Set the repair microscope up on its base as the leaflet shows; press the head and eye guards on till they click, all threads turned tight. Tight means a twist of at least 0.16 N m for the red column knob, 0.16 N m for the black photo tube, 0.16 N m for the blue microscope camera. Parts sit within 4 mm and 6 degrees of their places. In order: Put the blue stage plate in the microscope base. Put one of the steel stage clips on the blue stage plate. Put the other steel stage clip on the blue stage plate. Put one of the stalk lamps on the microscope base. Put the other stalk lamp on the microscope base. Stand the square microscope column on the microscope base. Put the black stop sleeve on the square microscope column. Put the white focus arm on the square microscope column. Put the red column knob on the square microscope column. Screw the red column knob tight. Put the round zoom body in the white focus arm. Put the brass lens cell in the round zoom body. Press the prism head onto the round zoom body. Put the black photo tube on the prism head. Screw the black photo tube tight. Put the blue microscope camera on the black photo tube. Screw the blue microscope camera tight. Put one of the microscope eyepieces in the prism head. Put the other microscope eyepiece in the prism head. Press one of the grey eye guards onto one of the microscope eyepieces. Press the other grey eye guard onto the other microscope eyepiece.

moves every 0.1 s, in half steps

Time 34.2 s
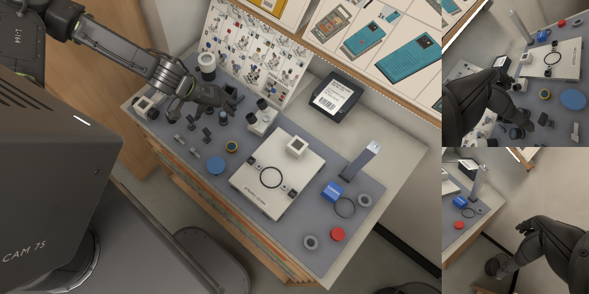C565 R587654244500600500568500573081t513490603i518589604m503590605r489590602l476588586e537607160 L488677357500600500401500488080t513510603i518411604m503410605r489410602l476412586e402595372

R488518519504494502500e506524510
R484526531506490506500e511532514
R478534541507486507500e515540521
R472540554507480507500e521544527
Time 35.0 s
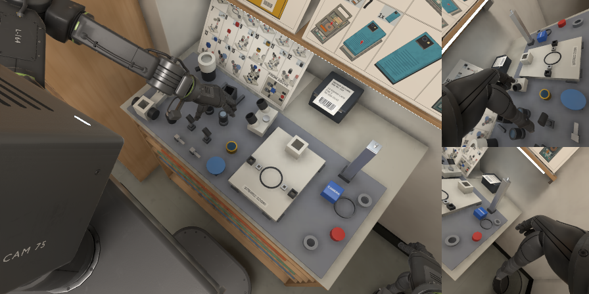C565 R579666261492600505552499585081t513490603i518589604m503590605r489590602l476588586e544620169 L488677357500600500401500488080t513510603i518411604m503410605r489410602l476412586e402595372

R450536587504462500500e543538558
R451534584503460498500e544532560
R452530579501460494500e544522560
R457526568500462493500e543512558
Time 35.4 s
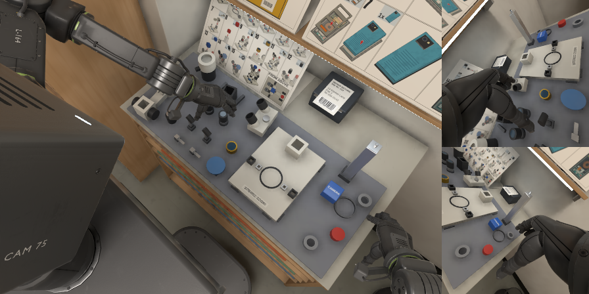C565 R572671274492600505534498594081t513490603i518589604m503590605r489590602l476588586e552625179 L488677357500600500401500488080t513510603i518411604m503410605r489410602l476412586e402595372

R463522558499464491500e540504553
R469518545498468489500e535496546
R474514535496472490500e531494540
R482512525498478492500e526492531
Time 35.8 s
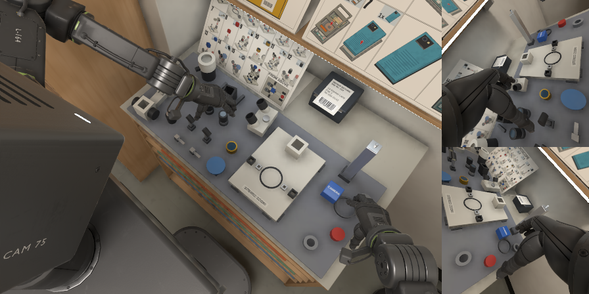C565 R566676285497600501512499599081t513490603i518589604m503590605r489590602l476588586e558625187 L488677358500600500401500488080t513510603i518411604m503410605r489410602l476412586e402595372

R489508516499484494500e519494523
R492504510500490496500e511496514
R495502503e505498509
hold
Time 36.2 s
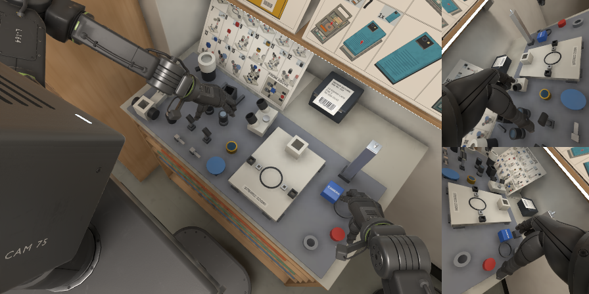C565 R565677287500600500505500600081t513490603i518589604m503590605r489590602l476588586e561625190 L488677357500600500401500488080t513510603i518411604m503410605r489410602l476412586e402595372

hold
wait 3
R496498498
hold
hold
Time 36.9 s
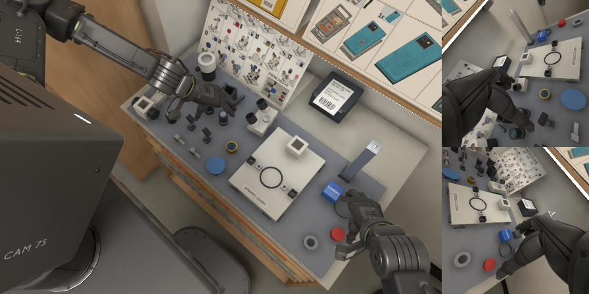C565 R565677287500600500505500600081t513490603i518589604m503590605r489590602l476588586e561624190 L488677357500600500401500488080t513510603i518411604m503410605r489410602l476412586e402595372

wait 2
Lr500502500
Li501500500m501500500r500517501l501507503
Li502500500r501544489l503531505
Lm502500500r502553464l506551489
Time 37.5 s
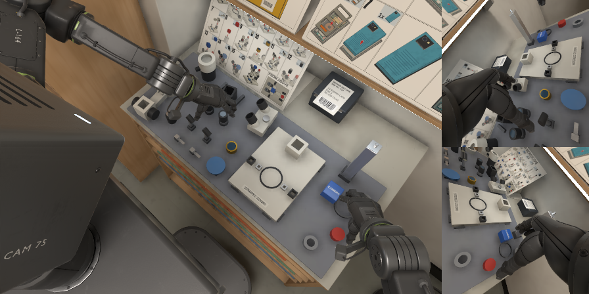C565 R565677287500600500505500600081t513490603i518589604m503590605r489590602l476588586e561624189 L488677357500600500401500488080t513510603i519411604m504410605r490441599l478431591e402595372

Lr502537455l505547465
Ll504525460
Lr501502487l501504474
Lr500500498l499498493
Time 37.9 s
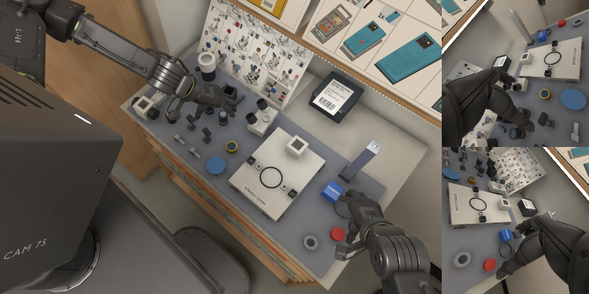C565 R565677287500600500505500600081t513490603i518589604m503590605r489590602l476588586e561624189 L488677357500600500401500488080t513511603i520411604m505410605r492467558l482467552e402595372

L498502497t500498501i500503501m500503500r500500497l500499497
R499498498 L498518485500506500500t500494502i500505502
L497540469500514500500t500479504i500513503m500510501e512536500
R499498498498500501500 L497564453500520500500t500496501i500501500m500501500e517550501
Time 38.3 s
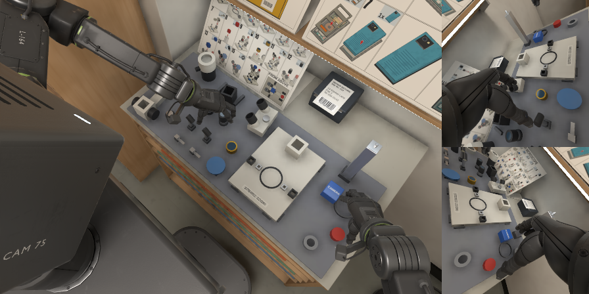C565 R565677287500600500505500600081t513490603i518589604m503590605r489590602l476588586e561624189 L488681355500600500400500492069t513500606i520419607m505417606r492466556l482467550e403597372

L496580439500526500500t500503499m500500499e526560500
L495592430500530500500m500497499e538562500
L494596429500532500500m500499500e540566497
L493592431500530500500e538566493
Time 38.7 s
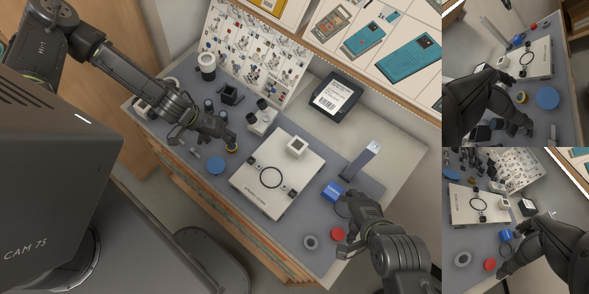C565 R565677287499600500505500600081t513490603i518589604m503590605r489590602l476588586e561624190 L488694345500600500400500507079t513506604i520414605m505414605r492466555l482467550e408608372

L493580439499526498500e533558492
L494562452499520498500
L497544464499514498500
L496526479502508499500
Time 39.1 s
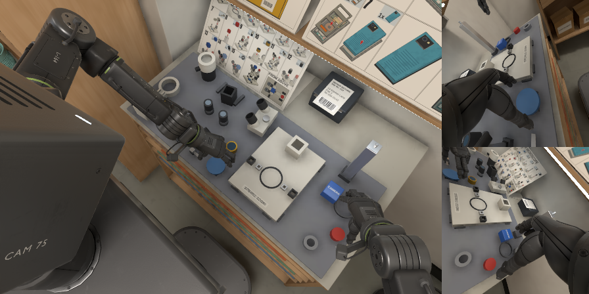C565 R565677287499600500505500600081t513490603i518589604m503590605r489590602l476588586e561624190 L487707336500600500402500521080t513507604i520414605m505414605r492466555l482467550e413616371

L498512489
hold
hold
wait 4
L497512499t500494500i500506500m500505500
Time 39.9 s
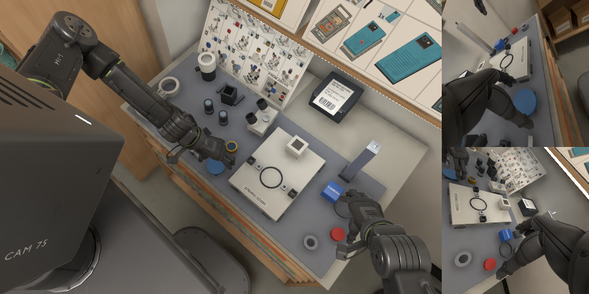C565 R565677287499600500505500600081t513490603i518589604m503590605r489590602l476588586e561624190 L487708335500600500402500522080t513507604i520414605m505414605r492466555l482467550e413618370

L497522499498500501500
L498528501t500494500i500505500m500505500
L500524500t500495500i500505500m500505500
L498516501t500494500i500505500m500505500
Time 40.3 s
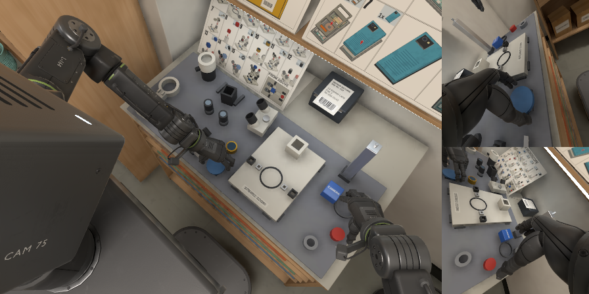C565 R565677287499600500505500600081t513490603i518589604m503590605r489590602l476588586e561624190 L487712335500600500402500522067t513500604i520421605m505420605r492466555l482467550e414620369

Lt500494500i500505500m500505500
L497502499t500494500i500505500m500505500
Lt500494500i500505500m500505500
Lt500495500i500505500m500505500
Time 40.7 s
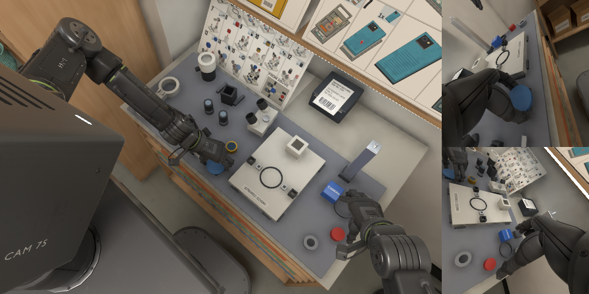C565 R565677287499600500505500600081t513490603i518589604m503590605r489590602l476588586e561624190 L487713335500600500402500522055t513494604i520427605m505426605r492466555l482467550e414621369

Lt500500501i501500500m500505500
Lt500494500i500502500m500502500
Lt500488499i500505500m500504499r500500498l500500498
Lt501482498i499508500m500506499
Lm500507499r500500497l501500498
Li499509500m500509499l501499498
Lr500500498
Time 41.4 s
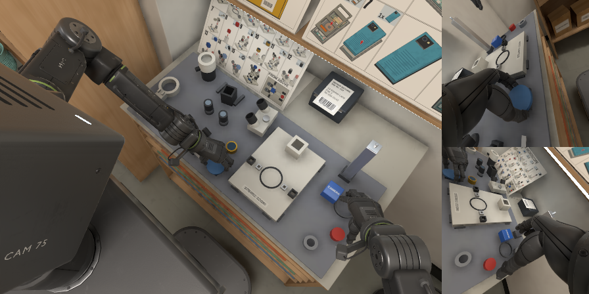C565 R565677287499600500505500600081t513490603i518589604m503590605r489590602l476588586e561624190 L487713335500600500402500522051t513492604i520428605m505428605r492466552l482466547e414621369

L502488499r500500498l500500498
L503468498500498500500
L516452495500494500500r500500498l500500498
L531446490500490500500
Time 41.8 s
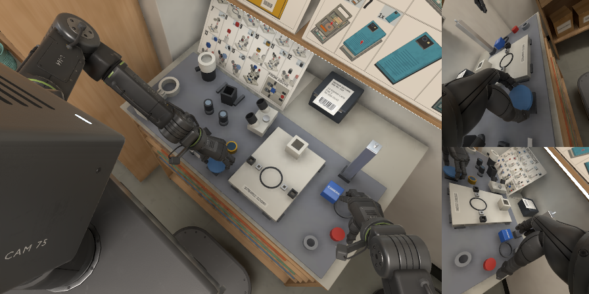C565 R565677287499600500505500600081t513490603i518589604m503590605r489590602l476588586e561624190 L488708335500600500402500520051t513492604i520428605m505428605r492466550l482466545e414619370

L555452483500488500500r500500498l500499498
L578462478500486500500e566504504
L597474471500484500500e588516498
R499498498 L611484470500482500500r500499499l500499499e601524489
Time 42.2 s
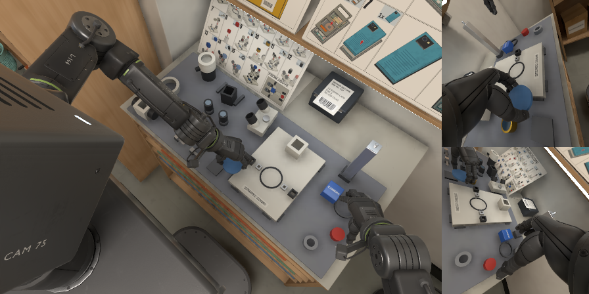C565 R565677287499600500505501600081t513490603i518589604m503590605r489590602l476588586e561624190 L502702331499600499401499511051t513492604i520428605m505428605r492467549l482465544e423619371

L614494468500480500500e605530480
L611500467502480499500e603534472
L602506471501482497500e593532469
L588512475501484497500r499499499e580532465
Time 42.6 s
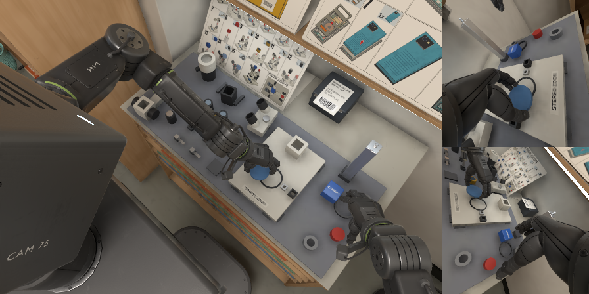C565 R565677287499600500505500600081t513490603i518589604m503590605r489590602l476588586e561624190 L519702327499600499400499501051t513492604i520428605m505428605r492466548l482465543e441624367

L564518482
L539524488502492499500
L519522493
L505514497
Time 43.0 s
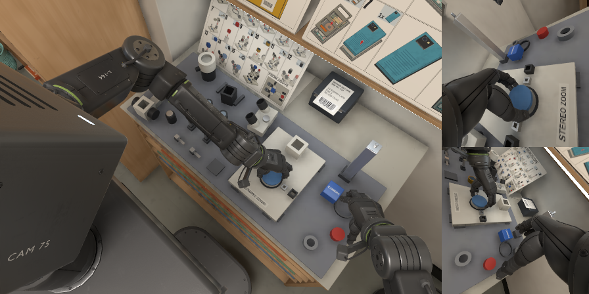C565 R565677287499600500505500600081t513490603i518589604m503590605r489590602l476588586e561624190 L528706324499600500400499496051t513492604i520428605m505428605r491465547l482464543e449628362

hold
hold
hold
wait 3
L498500501494500499500
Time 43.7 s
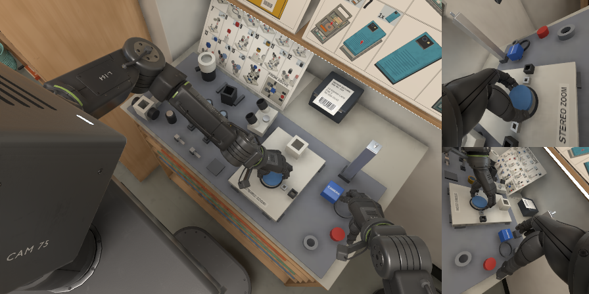C565 R565677287499600500505500600081t513490603i518589604m503590605r489590602l476588586e561624190 L528707324499600500400499496051t513492604i520428605m505428605r491465547l482464543e449629361

L497500502489500497500
L497502502485500498500
L497502502483500499500
L497502502483500499500
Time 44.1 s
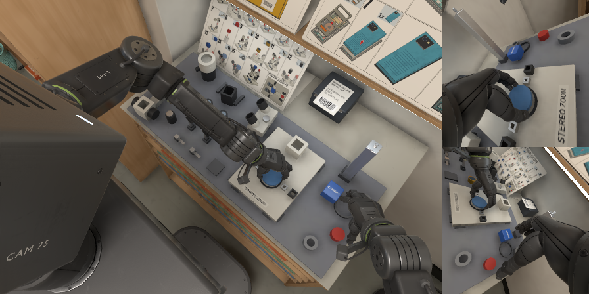C565 R565677287499600500505500600081t513490603i518589604m503590605r489590602l476588586e561624190 L528707324500600491400500496051t513492604i520428605m505428605r491465547l482464543e447629362

L497502502485500498500
L495502503483500496500
L495502503485500498500
L497502502487500498500
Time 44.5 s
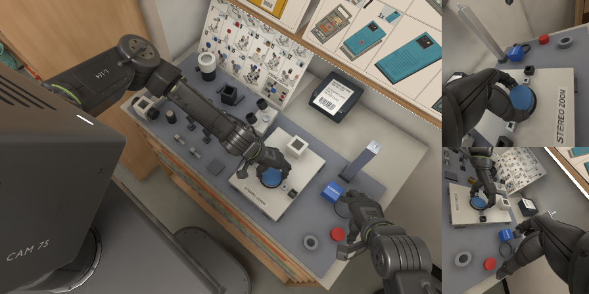C565 R565677287499600500505500600081t513490603i518589604m503590605r489590602l476588586e561624190 L528708324501598482400501496051t513492604i520428605m505428605r491465547l482464543e446628363

L498504501
L498504501
hold
L497502502
L496502505
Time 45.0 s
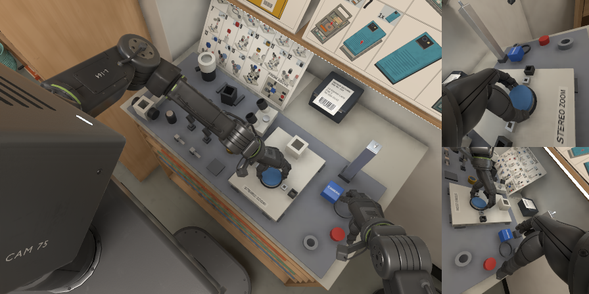C565 R565677287499600500505500600081t513490603i518589604m503590605r489590602l476588586e561624190 L528708324502598480400501496051t513492604i520428605m505428605r491465547l482464543e446628363

hold
hold
hold
L498502504t500492500i500504500m499504500
L498504504t500499500i499500500m500501500
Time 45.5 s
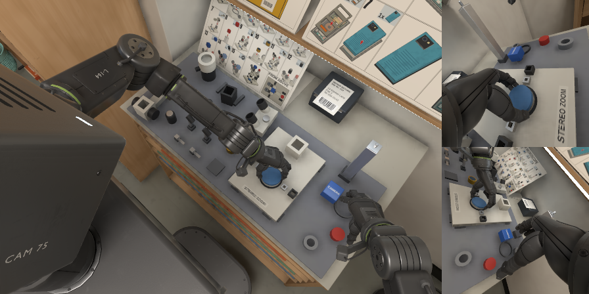C565 R565677286499600500505500600081t513490603i518589604m503590605r489590602l476588586e561624190 L528708325502598480400501496052t513492604i520428605m506428605r491465547l482464543e446628363

L497502502t500501500i500499500m500499500
Lt500501500i500498500m500498500
L497500502t500501500i500497500m499497500
L499496503t500502500i500497500m499496500
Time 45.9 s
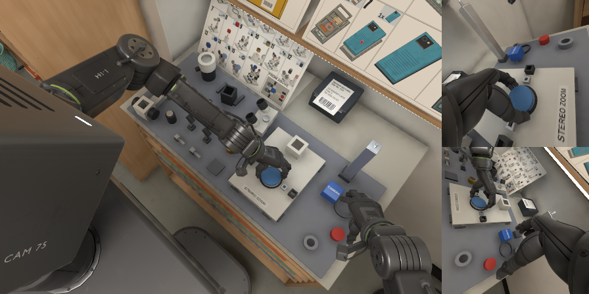C565 R565677287499600500505500600081t513490603i518589604m503590605r489590602l476588586e561624190 L527708325502598480400501496056t513495604i520426605m507427605r491465547l482464543e446628363

L499486506t500506500i500495500m499492501r500501503l500502502
L498476504t500505500m499495500l500501502
L496466505m499498500r501502504l501502505
L496464505r500500505l500501502
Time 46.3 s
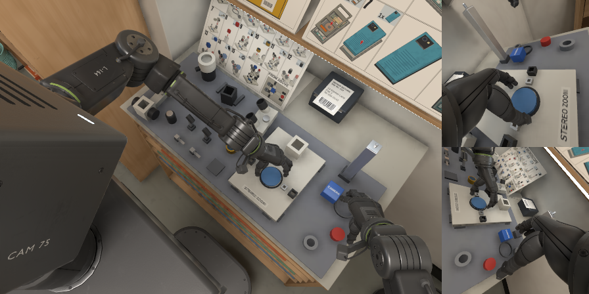C565 R565677287499600500505500600081t513490603i518589604m503590605r489590602l476588586e561624190 L527706326501598480400501496066t513500605i520422606m506420605r491466550l481466545e445626364

L496474505r500500504l501502503
L497486502l500501502
Lr500500502l501501502
hold
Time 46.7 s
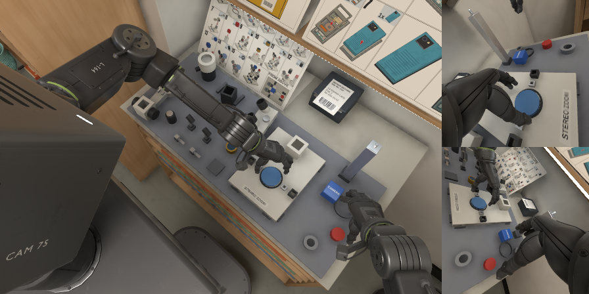C565 R565677287499600500505500600081t513490603i518589604m503590605r489590602l476588586e561624190 L527702327501598480400501496066t513500604i520421606m505421605r492466555l482468549e445624366

Ll500500501
hold
Li499499500m500501500
Lt500502500i498497500m499512498
Lt500506500i495493500m499532484
Lt500509499i494491499m500538469
Lt500508499m501528464
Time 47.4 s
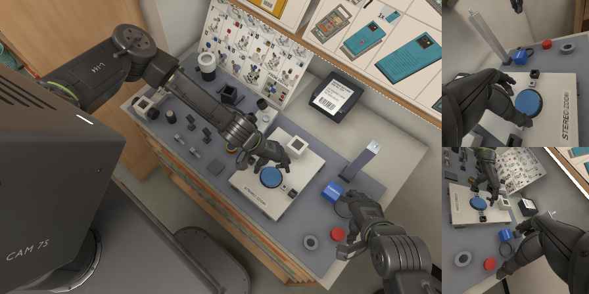C565 R565677287499600500505500600081t513490603i518589604m503590605r489590602l476588586e561624190 L527702326501598480400501496062t512504605i517416606m504443597r492466555l482468549e445624366

Li497497499m501513475
hold
Lm500502494
Lm500500496
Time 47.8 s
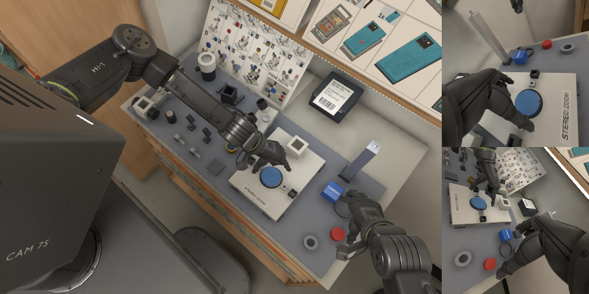C565 R565677287499600500505500600081t513490603i518589604m503590605r489590602l476588586e561624190 L527702326501598480400501496060t512510603i513411604m505464565r492466555l482468549e445624366

L489498497501512506500t500491501i499505501
L472494496502532518500t500485501i500510501e554420512
L453492496506550529500t500485501i500512501e582382508
L443488502510560536500t500488500i500510500e578384501
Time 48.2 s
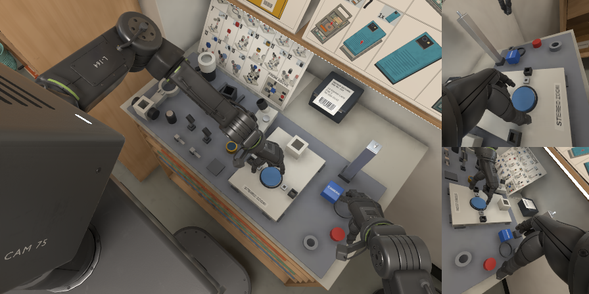C565 R565677287499600500505500600081t513490603i518589604m503590605r489590602l476588586e561624190 L523702325491598482401493511042t513497605i513422606m505463563r492466555l482468549e451614367

L437486504513564537500t500488500i500509499e550422497
L433484499515566536500t500494500i500511500e518470498
L429486494516570534500t500495500i500510500e506492499
L425486492517572532500t500498500i500505500
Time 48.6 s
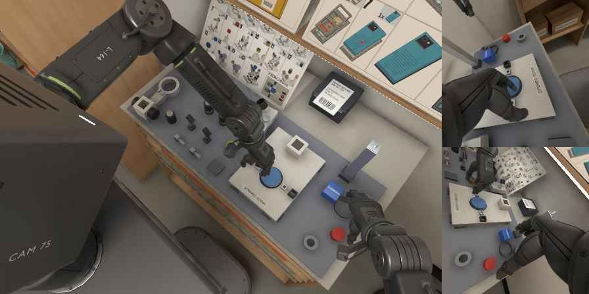C565 R565677287499600500505500600081t513490603i518589604m503590605r489590602l476588586e561624190 L512700327468595499415471544026t513488605i513434606m505463563r492466555l482468549e456605367

L421486494518574526500t500498500i500503500
L420484495520576521500t500497500e495494503
L417484502518576515500i500506499m500500499l501499500e488490507
L413484507515578509500t500499500i500501500m501500500e471496513
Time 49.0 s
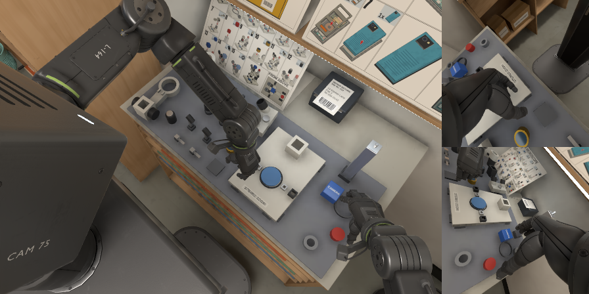C565 R565677287499600500505500600081t513490603i518589604m503590605r489590602l476588586e561624190 L499697327462589525445456571022t513485605i513437605m505463562r492466555l482468549e456603367

L412482517509578504500t500499500m501500500e453496519
L412482525503578498500m500500501l500500501e433498525
L415480538497578495500i500499500e413498527
L419480547489576493500e405490525
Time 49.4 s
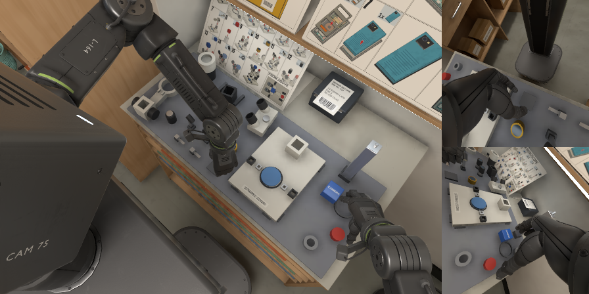C565 R565677287499600500505500600081t513490603i518589604m503590605r489590602l476588586e561624190 L485694332478588543481453586021t513484605i513437605m505464563r492466555l482467550e446603371

L426482555480574494500e393496521
L432490561472574496500e398502513
L439504561467572499500
L446522557463570504500
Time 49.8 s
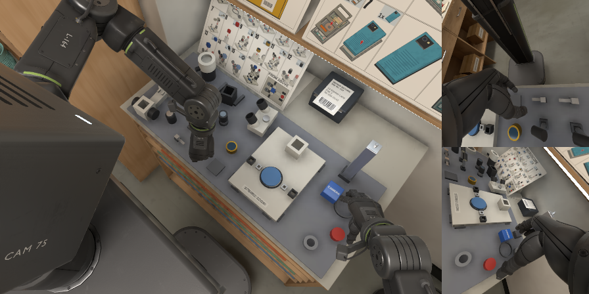C565 R565677287499600500505500600081t513490603i518589604m503590605r489590602l476588586e561624190 L475693341498594535519466592021t513484605i513437605m505464563r492466555l482467550e429602374

L458540547461566510500
R499500498 L470554535461564512500
L481558523464558515500
L491554512469550514500e562542486
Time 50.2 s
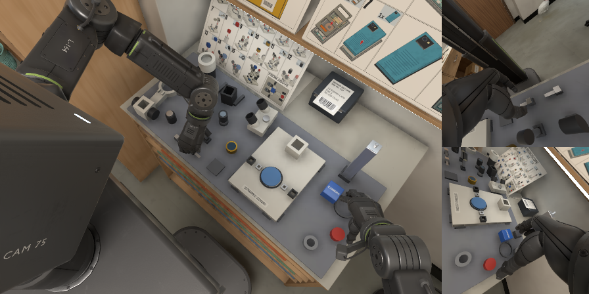C565 R565677287499600500505500600081t513490603i518589604m503590605r489590602l476588586e561624190 L469701348501599512554489583021t513484605i513437605m505463563r492466555l482467550e429608373

L496538505480536513500e558528488
L497522499488520507500e540514492
L497508499
hold
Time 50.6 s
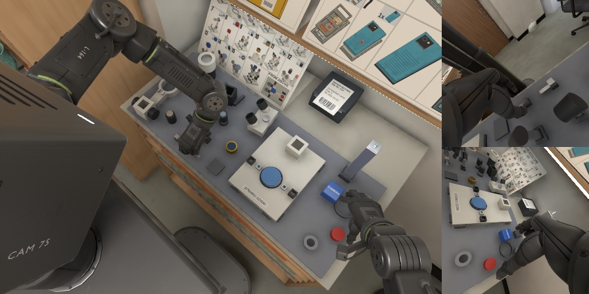C565 R565677287499600500505500600081t513490603i518589604m503590605r489590602l476588586e561624190 L469706348496600503567501575021t513484605i513437605m505463563r492466555l482467550e436612372

hold
hold
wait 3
R482510513502498499500t500505501i500495501m500494500r500495500l500496502
R467520530t500511501i500489501m500489500r500489500l500492504
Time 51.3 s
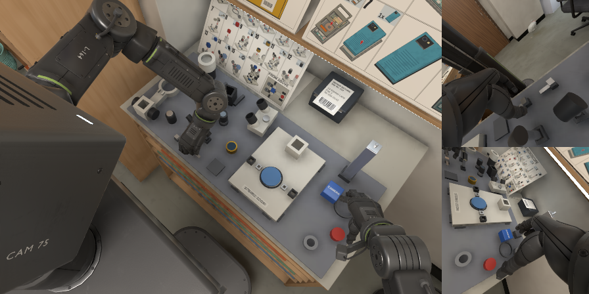C565 R564677287500600500504500600081t513490604i518588605m503589605r489589602l476587586e561625190 L469706348496600503567501574021t513484605i513437605m505463563r492466555l482467550e436611372

R448534548500496500500i500488501m500488500r500488500l500492504
R435542563500496500500t500512500i500488500m500488500r500488500l500494503
R426550574499494498500t500512500i500489500m500488500r500488500l501493503
R420556580501494497500t500513500i500489500m500488500r500488500l501491502
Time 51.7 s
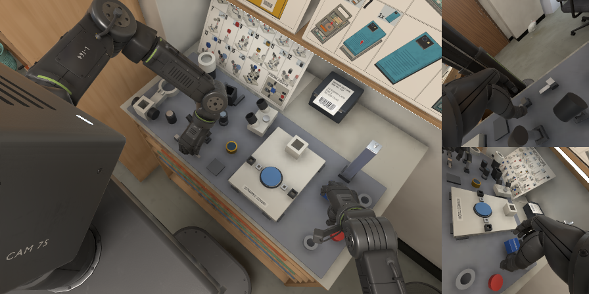C565 R556683295499600500502500600059t513503604i518574606m503575605r490575602l476579590e558637199 L469706348496600503567501574021t513484605i513437605m505463563r492466555l482467550e436611372

R416556582502494499500t500513500i500489500m500488500r500488500l500489501
R414556581502494499500t500511500i500489500m500488500r500489500l500488500
R415556580502494499500t500504500i500497500m500499500r500494500l500492500
R419556578t502519495i500490497m500495498r500496500l500493500
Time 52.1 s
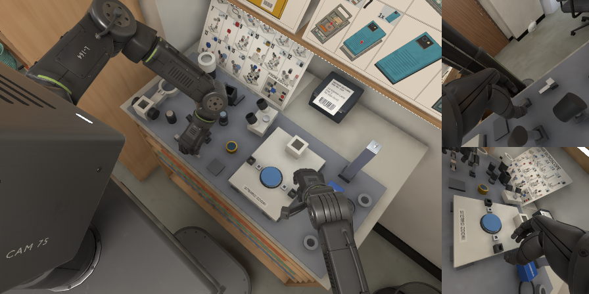C565 R541694311500600500498500600030t513518605i518560606m503560605r490560602l477564592e551650214 L469706348496600503567501574021t513484605i513437605m505463563r492466555l482467550e436611372

R426550571502496499500t500501500i500498500m500498500r500498500l500498500
R436542560502496499500t500507498i500494499m500496499l500497500
R450532545502496499500t502518493i500488497m500493498
R463524532t500501500i500499500m500499500
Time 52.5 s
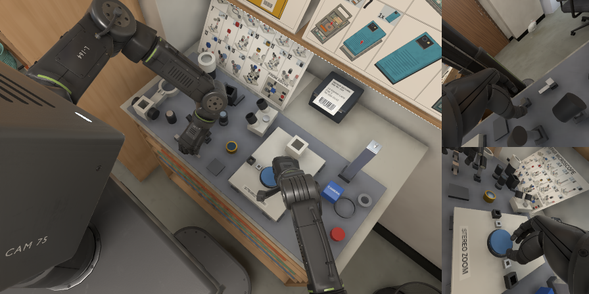C565 R530702322500600500496500600014t513528602i518553604m503557604r490558602l477560592e543657225 L468706348496600502567501574021t513484605i513437605m505463563r492466555l482467550e436611372

R478514518t499493502i500505501m500501501
hold
hold
hold
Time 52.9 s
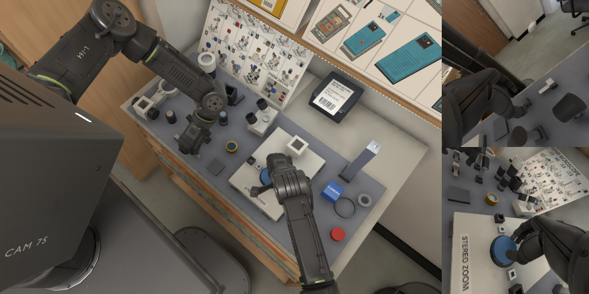C565 R527704325501600500495500600023t512522604i518558605m503558605r490558602l477560592e541659228 L468706348496600502567501574021t513484605i513437605m505463563r492466555l482467550e436611372

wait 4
R499504498
R499510498
R499514498
R499514498
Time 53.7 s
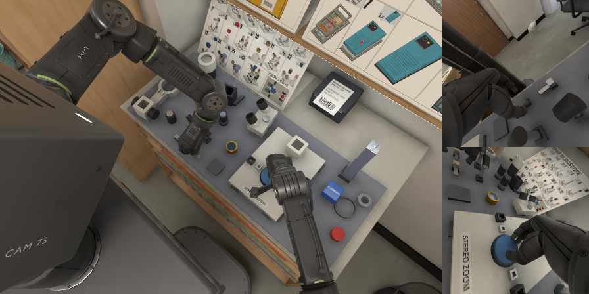C565 R527705325501600500495500600023t512522604i518558605m503558605r490558602l477560592e541659228 L468706348496600502567501574021t513484605i513437605m505463563r492466555l482467550e436611372

R499510498
R499508498
R500504496
hold
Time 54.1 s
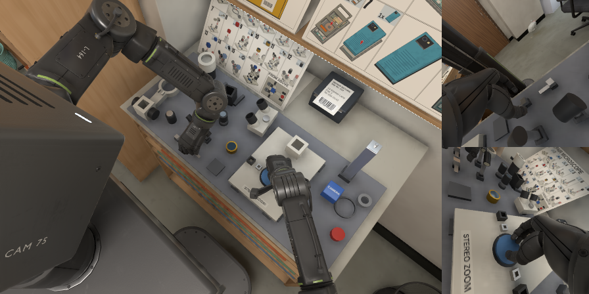C565 R527707325500600500495500600023t512522604i518558605m503558605r490558602l477560592e540659228 L468706348496600502567501574021t513484605i513437605m505463563r492466555l482467550e436611372

R501500494
hold
R502500496
R502498496
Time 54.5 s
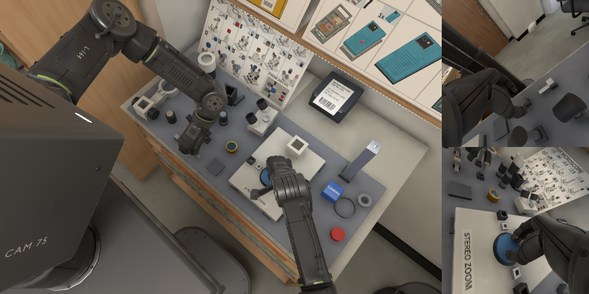C565 R528707324501600500495500600024t512522604i518558605m503558605r490558602l477560592e540659227 L468706348496600502567501574021t513484605i513437605m505463563r492466555l482467550e436611372

R502496496
R502490496
R501480497
R500474496
